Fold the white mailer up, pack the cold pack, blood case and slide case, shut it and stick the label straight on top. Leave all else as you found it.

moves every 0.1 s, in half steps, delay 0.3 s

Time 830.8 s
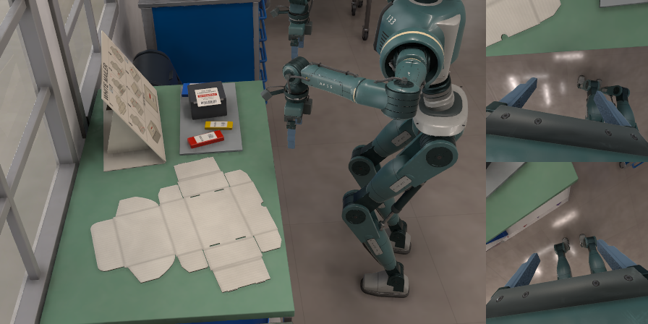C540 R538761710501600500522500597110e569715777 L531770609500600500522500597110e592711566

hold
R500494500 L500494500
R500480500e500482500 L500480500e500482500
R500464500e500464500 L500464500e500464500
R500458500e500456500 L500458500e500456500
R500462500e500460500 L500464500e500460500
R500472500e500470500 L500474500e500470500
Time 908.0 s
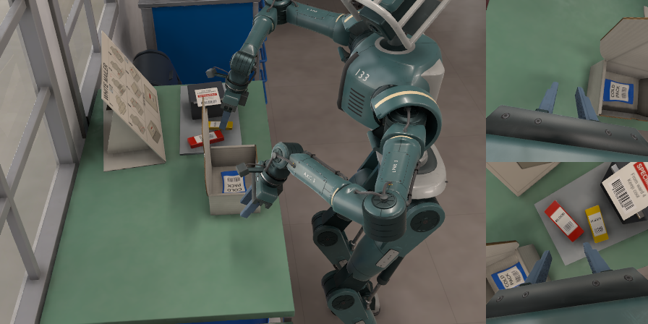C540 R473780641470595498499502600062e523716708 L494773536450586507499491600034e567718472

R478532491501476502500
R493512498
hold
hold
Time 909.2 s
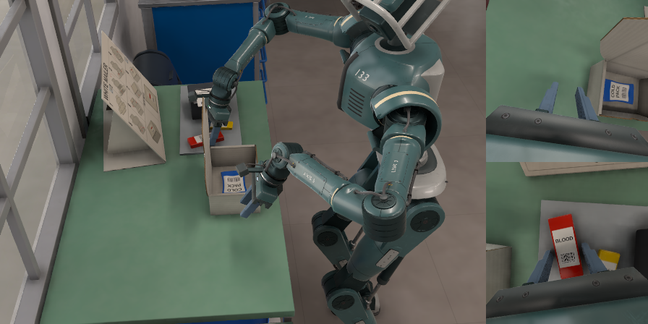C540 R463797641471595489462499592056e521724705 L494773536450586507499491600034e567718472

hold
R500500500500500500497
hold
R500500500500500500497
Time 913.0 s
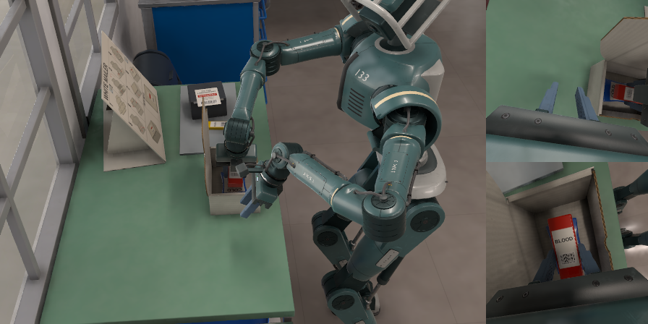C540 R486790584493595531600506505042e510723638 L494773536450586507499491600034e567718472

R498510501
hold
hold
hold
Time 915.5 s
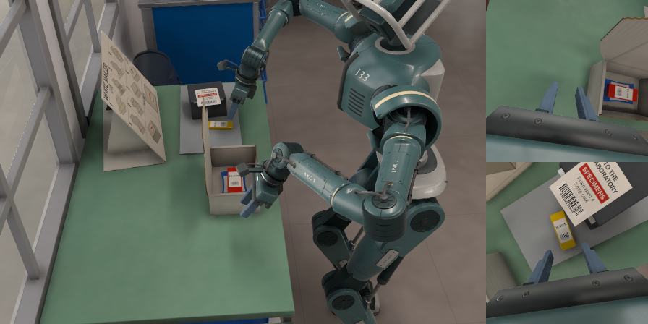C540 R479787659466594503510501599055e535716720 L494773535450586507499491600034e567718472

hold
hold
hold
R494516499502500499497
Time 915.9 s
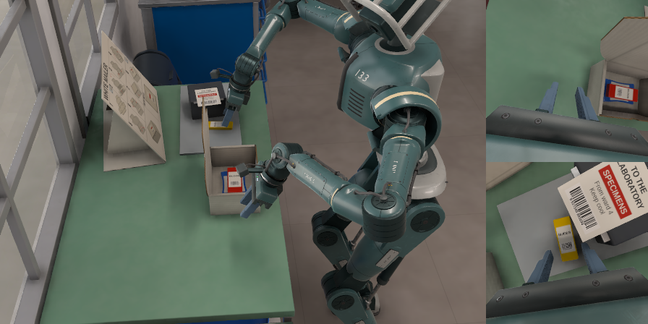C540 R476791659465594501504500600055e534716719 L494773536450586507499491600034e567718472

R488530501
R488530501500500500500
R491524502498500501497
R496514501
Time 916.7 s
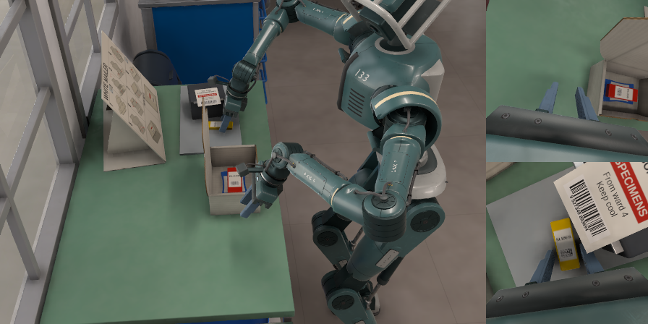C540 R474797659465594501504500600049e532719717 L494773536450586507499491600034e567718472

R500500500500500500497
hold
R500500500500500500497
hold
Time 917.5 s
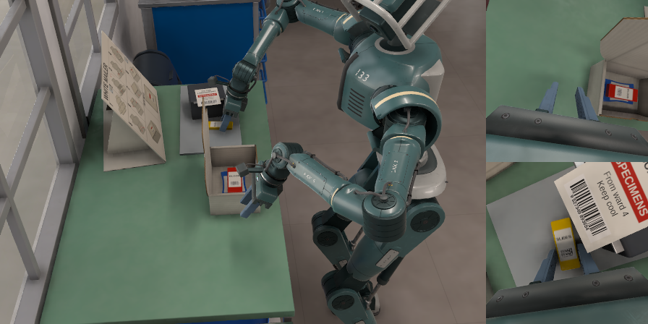C540 R474797659465594501504500600037e532719717 L494773536450586507499491600034e567718472

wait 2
R500496500
R503488498
R514468492
R528444481
R528448481
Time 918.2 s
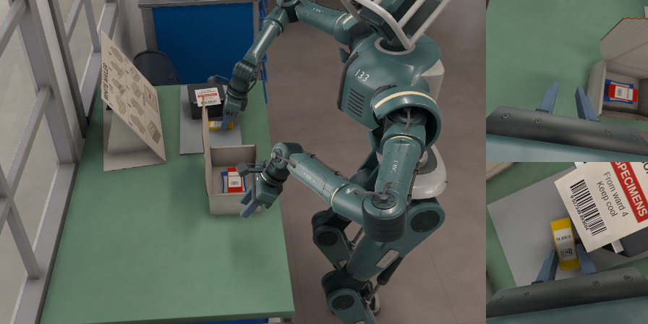C540 R474796659465594501504500600036e532719717 L494773536450586507499491600034e567718472

R516476491
hold
hold
hold
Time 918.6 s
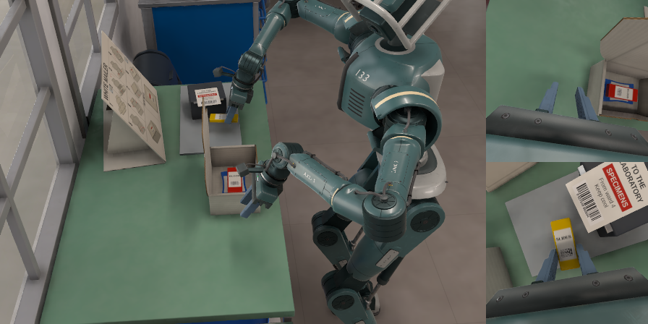C540 R479787655465594501504500600036e533715719 L494773535450586507499491600034e567718472

R519470465499528498500
R538442431497554500500
R539442410498562501500e429472421
R532458400498564501500e421472394
R523476389496564501500
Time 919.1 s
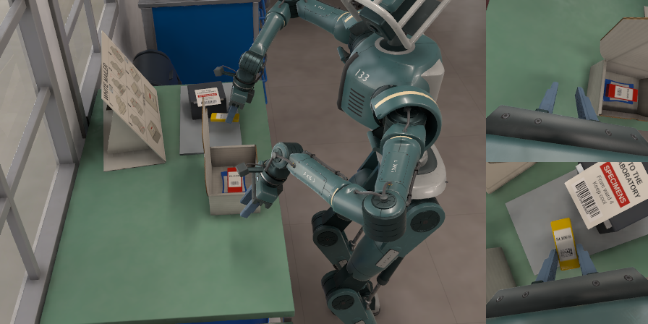C540 R481785653466594504512501599036e531715717 L494773536450586507499491600034e567718472

R519488380496564501500
R514496376497564502500
R508500376497564502500
R498504383497564502500
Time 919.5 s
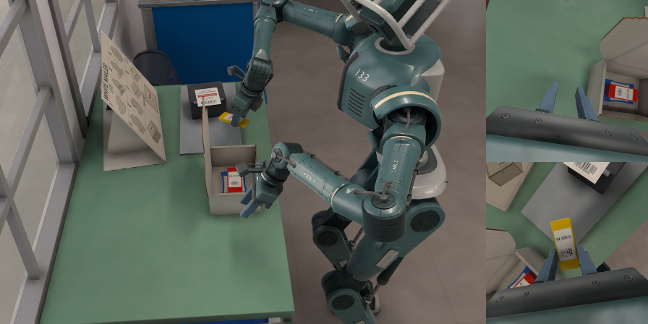C540 R488774627471594519562503579036e511710686 L494773536450586507499491600034e567718472

R493508392497562502500
R488514406498562504500
R488524419498558504500
R487538437497538502500
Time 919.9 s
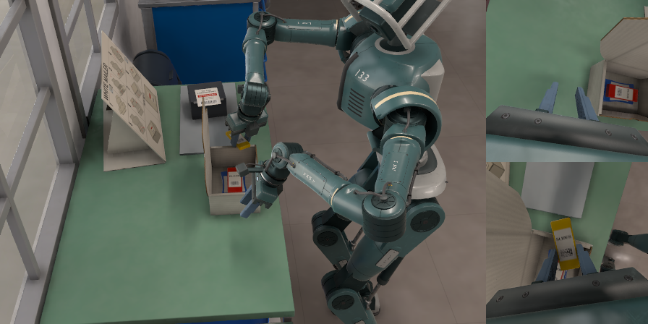C540 R489775601482594530592505540036e507714655 L494773536450586507499491600034e567718472

R488550454498516501500
R491552474
R493544488
R495532496
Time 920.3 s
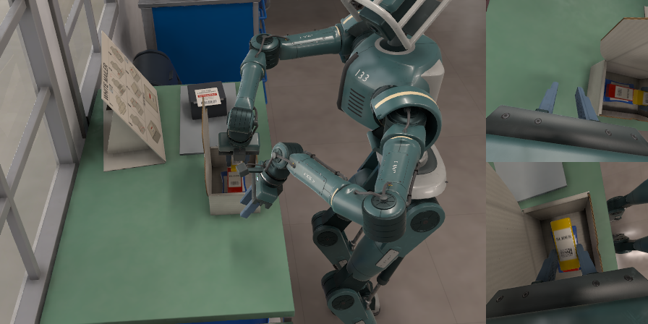C540 R488780586492594534600506506036e509718640 L494773535450586507499491600034e567718472

R498520501498500501514
R500508500
R500502500500498500500
hold
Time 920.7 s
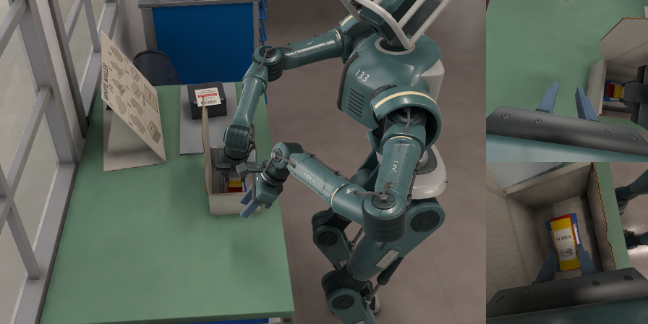C540 R486790582492594534600507504036e511724634 L494773536450586507499491600034e567718472

R500500500500500500500
hold
hold
R500462500
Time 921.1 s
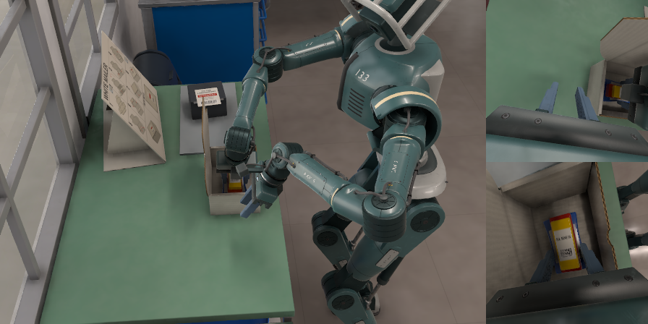C540 R486790582492594534600507505050e511724634 L494773536450586507499491600034e567718472

R503426510
R511422547e483446556 Le500500500
R520438585e479440591
R522460617e484450621
R517478631497500500491e494472640 L500500510
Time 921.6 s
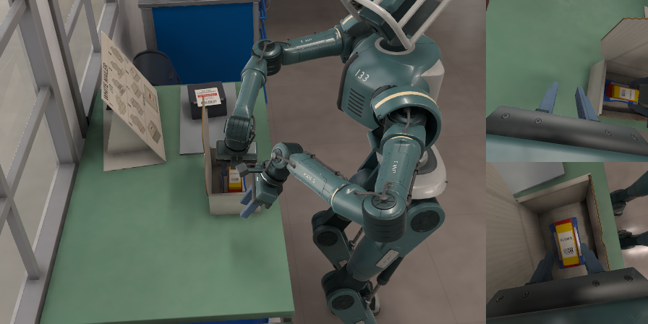C540 R487778586492594534600507505050e509717640 L494773535450586508499491600034e567718472

R502482617474504499500 L502502562494496505500
R482476595448508502481 L503504609489494509500
R458466580430510504500 L493506606489494511500e378506571
R443458567420510504484 L485514572489494511500
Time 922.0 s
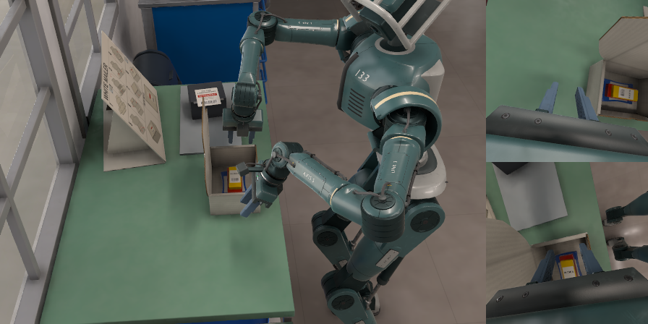C540 R490771611491596526600508503041e508709671 L494774541449586505498493600034e561719474

R433458554415510504500 L475538537
R426464542415512504500 L467562516498498501494
R418476525414512506500 L459568506
R417486510415510507500 L457564503500502500493
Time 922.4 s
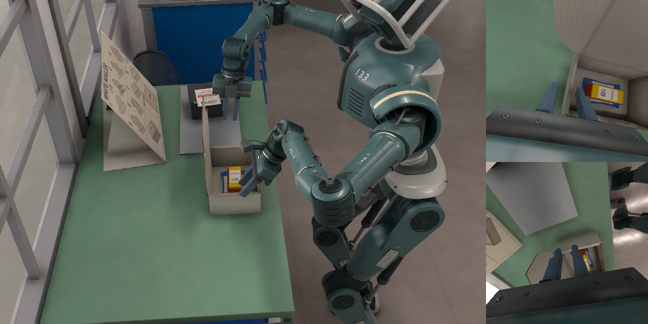C540 R478763626489594468599509491016e523717708 L491778558443582497494500600034e540722487

R429494496421510505500 L463554501500502500500e488518514
R447500480431510505500 L473542498500500500492
R470510460458508504500 L486526498
R489518450 L496516498500500500494
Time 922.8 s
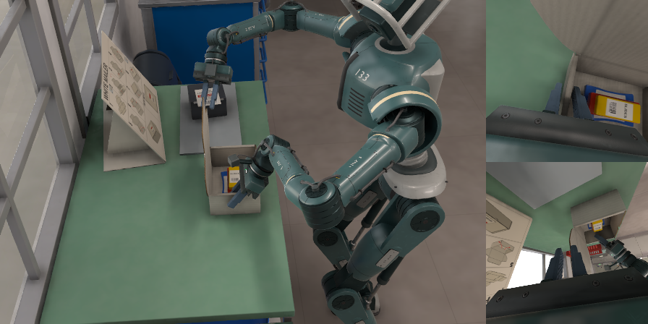C540 R461759629481557420598502478016e533732717 L482792559443582497494500600021e537728491

R499514463 L500514497
R499508486 L500516497
hold
hold
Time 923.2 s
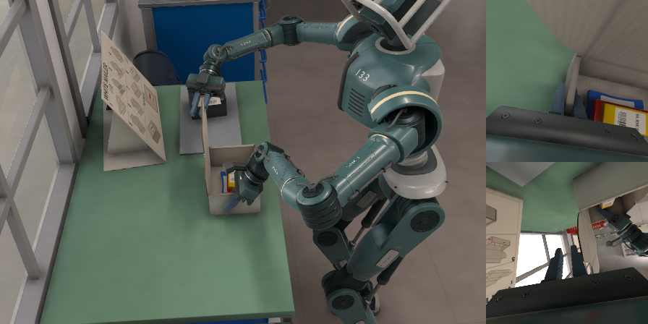C540 R458761622477540412597499474016e532739714 L480794559443582497494500600009e536730492

hold
hold
hold
R496502501
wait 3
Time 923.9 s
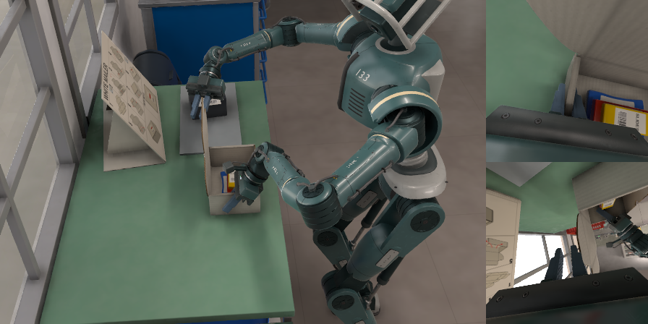C540 R458762621477541412597499474016e531740713 L480794559443582497494500600009e536730492

R524502499500498500512
R547502499500496500525
R545502493500494500500
R534502482500488500527e504494505
R524500469499484498500
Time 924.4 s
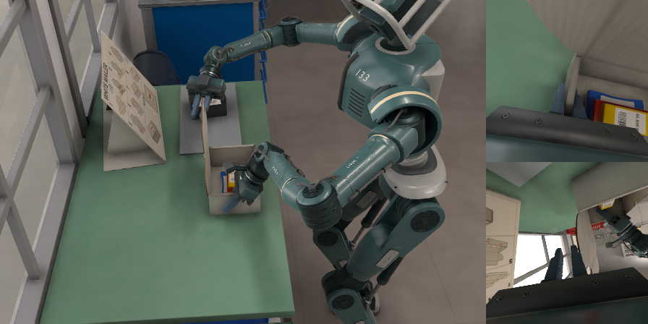C540 R461762621478541411597500475022e534739716 L480794559443582497494500600009e536730492

R513498457499480498515
R507500447500476500500
R502500440500476500488
R498500441500478500500
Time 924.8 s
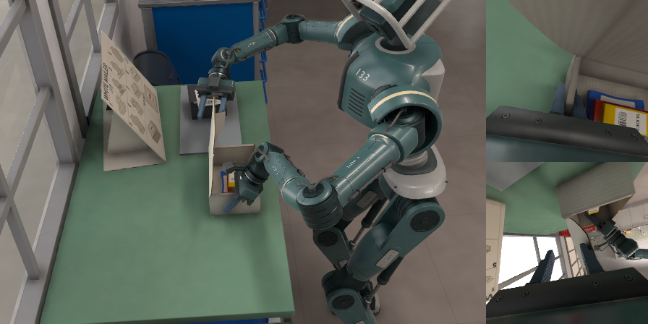C540 R468762617486541410599500484058e533739714 L480794559443582497495499600009e536730492

R495500448500482500478
R494502459502488499500
R491502472502492499480
R491500479500496500500
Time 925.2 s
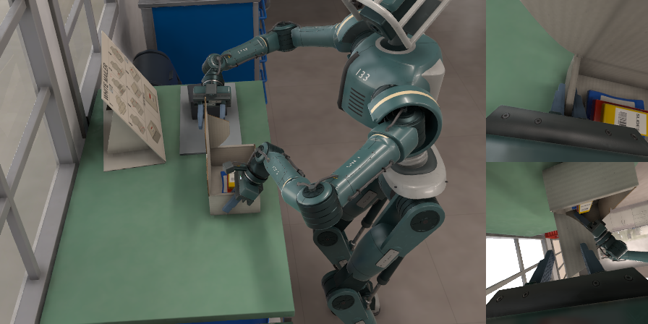C540 R469762607500541409600500500047e526741706 L480794559443582497495500600009e536730492

R495502484500498500490 L500516497500500500510
R496502488500500500491
R497502490500500500493 L500510497500500500516
L506498498
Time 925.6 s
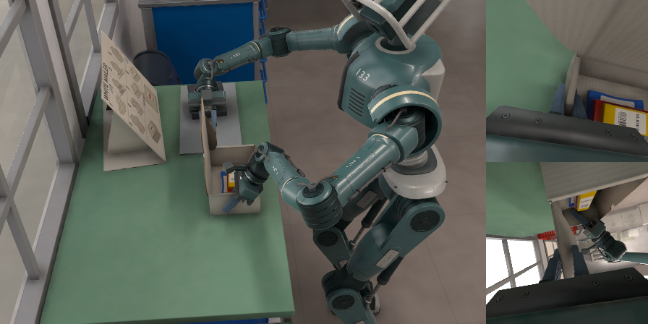C540 R468762600507541409600499508015e521741698 L480794559443582497494500600009e536730492

L514482499500500503506
L534452502
L548424501
R500502500 L551418491e522460473
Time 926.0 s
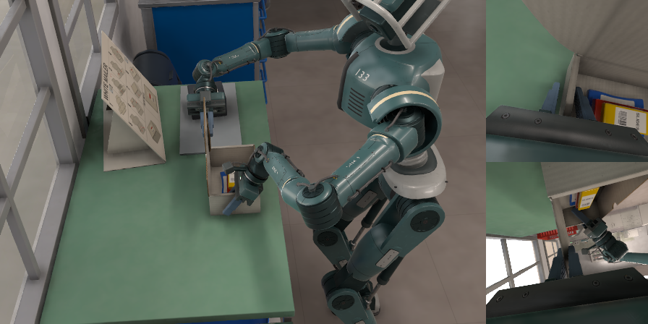C540 R467762598507541409600500508008e520742697 L480795559444583497495500600028e537730492

L541422478501506502493e538456464
L510428464507530510500e584464436
L482436456513552520487e626476418
L465448451514556522500e626486434
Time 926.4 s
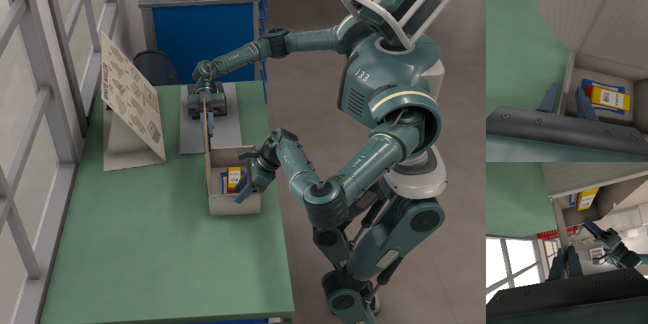C540 R467762598507541409600500508007e520742697 L490781558442582497495500600034e540724487

Re501500502 L461458452513550520500e600486459
L459464456512546519495
L463472465511540517500
L466482476509536516500
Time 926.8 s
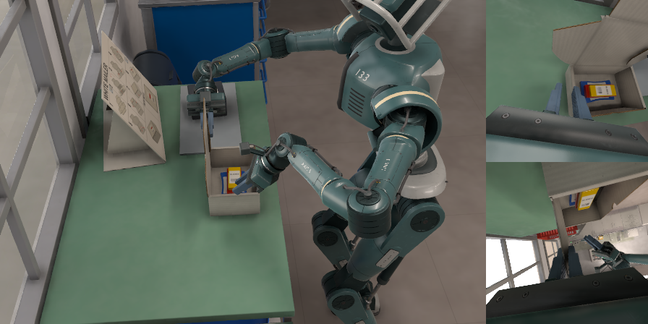C540 R467762598507541409600500508007e520742697 L487766548437573526531492595020e568717472

L470488480508534514500
L468490482508534514500
L461492489509536516500
L458496497509540516500e463536514
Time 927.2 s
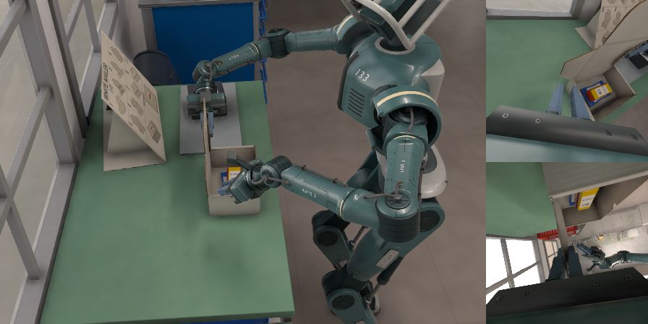C540 R467762598507541409600500508007e520742697 L479760541440562551558490581015e573717470

L457496500511540517500e449548519
L454498502512542519500e438550527
L452498509512546519500
L466508528508532514500
